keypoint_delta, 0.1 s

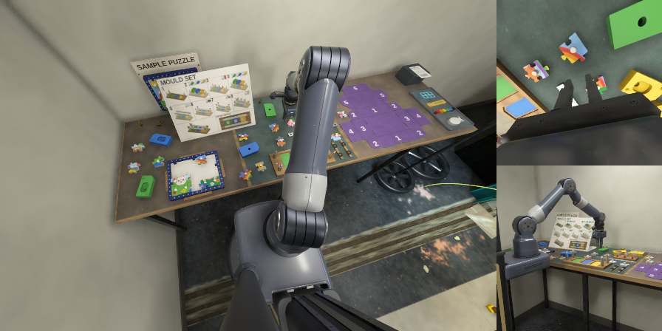R 198 665 624, 0 100 -1, -7 1 100, 26. Base. Camera 732, 0 89 47, 100 0 0

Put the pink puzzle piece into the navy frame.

R531506521497500500504500500
